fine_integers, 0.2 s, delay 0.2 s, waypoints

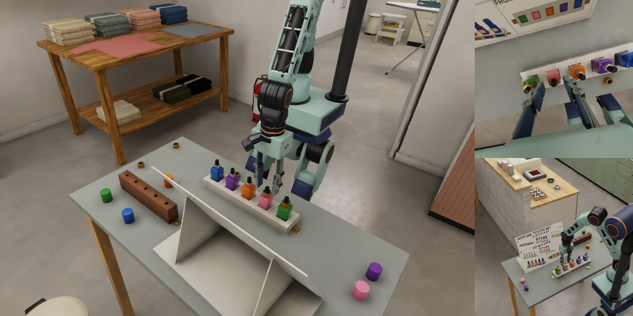R 401 168 115, 0 1 -100, 1 -100 -1, 46. Base. Camera 994 540 701, -63 -52 -58, -65 76 2
40072,16829,11507,-31347,-174,0,4640,0,0,0

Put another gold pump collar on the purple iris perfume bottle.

36334,7601,12586,-31352,-167,7,4640,-72,4,-3
